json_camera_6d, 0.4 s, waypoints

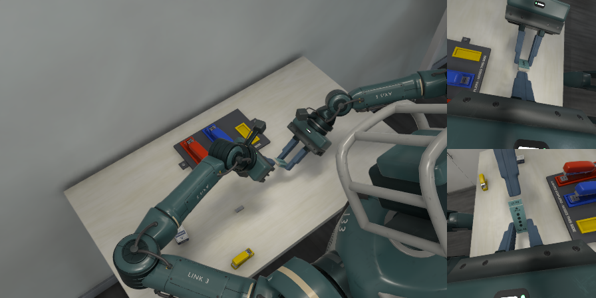R 167 35 1265, -62 74 27, -58 -66 47, 24. L 118 37 1213, 55 12 83, 58 66 -48, 0. Base. Camera 1124, -1 -58 -81
{"right": {"position": [0.167, 0.035, 1.265], "rotation": [-0.527, -0.131, -0.840, -0.584, -0.663, 0.469], "gripper": 0.024}, "left": {"position": [0.118, 0.037, 1.213], "rotation": [0.602, -0.745, -0.288, 0.581, 0.656, -0.482], "gripper": 0.000}, "base": [0.000, 0.000, 0.000]}

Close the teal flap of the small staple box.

{"right": {"position": [0.167, 0.035, 1.265], "rotation": [-0.526, -0.131, -0.840, -0.584, -0.662, 0.469], "gripper": 0.023}, "left": {"position": [0.135, 0.011, 1.199], "rotation": [0.480, -0.756, -0.445, 0.581, 0.654, -0.484], "gripper": 0.000}, "base": [0.000, 0.000, 0.000]}
